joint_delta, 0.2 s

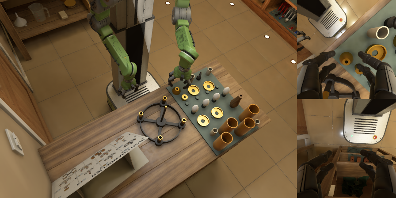R joints -9 -41 10 95 159 75 73, 172 -185 702, 0 0 -100, -8 100 0, 70, tips 18 -43 147, 18 43 147, -18 43 147, -18 -43 147. L joints -31 -28 59 74 132 132 30, 374 23 924, 0 0 -100, 68 74 0, 56, tips 18 36 147, 18 -36 147, -18 -36 147, -18 36 147. Torso joints 824. Base. Camera 833 -576 2029, -36 31 -88, 53 84 8

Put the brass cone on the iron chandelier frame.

R501500500500500500499501t500500500i500500500m500500500r500500500 L500509479500515478514501t500499500i500500500m500500500r500500500 B500500500
